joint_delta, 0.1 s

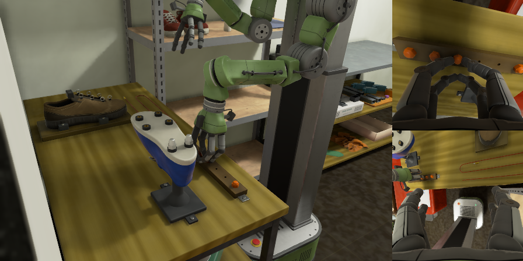R joints 15 -34 31 137 144 151 -148, 344 -163 268, 37 32 -87, 0 -94 -34, 126, tips 18 -74 147, 18 74 147, -18 74 147, -18 -74 147. L joints 0 -6 12 90 145 105 67, 471 204 35, 17 3 -98, -17 99 0, 11, tips 18 13 146, 18 -14 146, -18 -6 144, -18 6 143. Torso joints 826. Base. Camera 872 878 538, -43 -77 -47, -88 47 2

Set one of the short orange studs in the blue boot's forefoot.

L498496509510488518495489t500490496i500515494m500509496r500492497 B500500500
